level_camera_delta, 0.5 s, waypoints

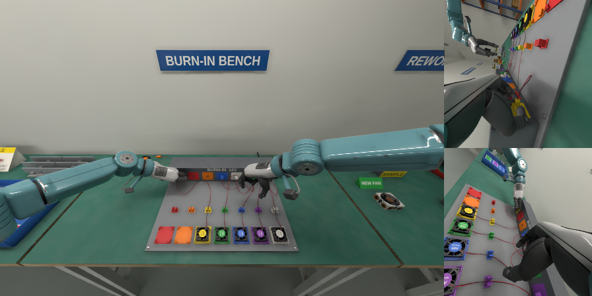R 102 421 321, -3 100 2, -82 -3 58, 34, tips 15 13 124, 15 80 125, 6 44 74. L -184 492 438, 22 80 55, -97 12 22, 6, tips 20 -33 105, 18 -63 108, 7 -45 70. Base. Head 0 37. Camera 519, 0 60 80, 100 0 0

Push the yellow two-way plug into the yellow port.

R500500500500500500499t500501500i500500500m500500499 L499499491500487502501t498501501i500500500m500501503 B500500500
